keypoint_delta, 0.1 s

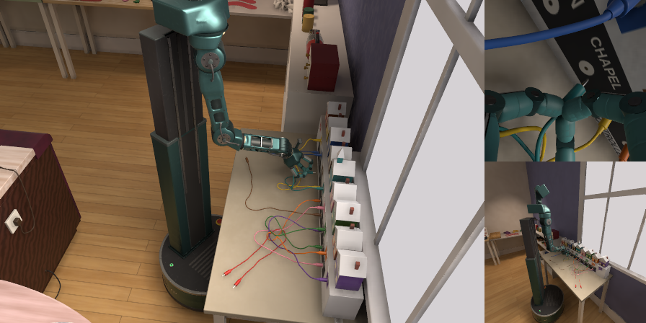R 324 1247 1298, 69 72 -9, 25 -35 -90, 1, tips 0 -10 137, 5 3 134, -9 5 138. Base. Camera 1309, 1 67 74, 100 -2 0

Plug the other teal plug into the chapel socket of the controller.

R503509503496503498495506506t500510493i492495494m513493490 B500500500
